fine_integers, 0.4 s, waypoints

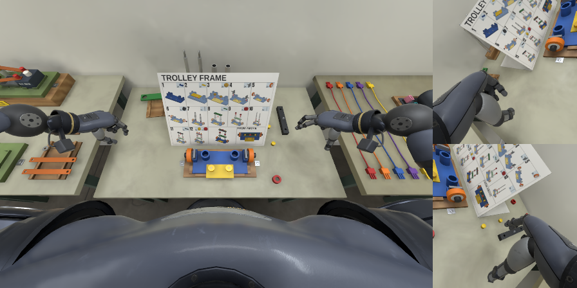R 381 -349 143, 0 0 -100, 77 64 0, 96, tips 15 -12 123, 23 106 124, 6 106 126, -10 40 66, -22 39 59. L 380 349 143, 0 0 -100, -76 64 0, 17, tips 15 -25 124, 15 -69 126, 6 -44 74, -10 -40 66, -22 -39 59. Base. Head 0 63. Camera 113 0 610, 45 0 -89, 0 -100 0
38113,-34949,14263,13253,28457,-29,9600,1492,-1208,12298,2344,10579,12426,615,10631,12551,-973,4007,6592,-2153,3889,5944,38013,34916,14293,13243,-28469,-55,1677,1508,-2473,12410,1490,-6915,12555,648,-4385,7388,-988,-4041,6589,-2154,-3872,5927,0,0,0,-14,11003

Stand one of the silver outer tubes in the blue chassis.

41575,-33658,15314,13781,28756,1480,7366,1492,392,12398,2341,9031,12571,615,9431,12551,-975,4010,6607,-2133,3889,5946,38017,34908,14294,13243,-28469,-56,1722,1521,-2468,12412,1515,-6929,12540,642,-4394,7388,-993,-4045,6528,-2104,-3881,5851,-4,0,-2,-17,11001
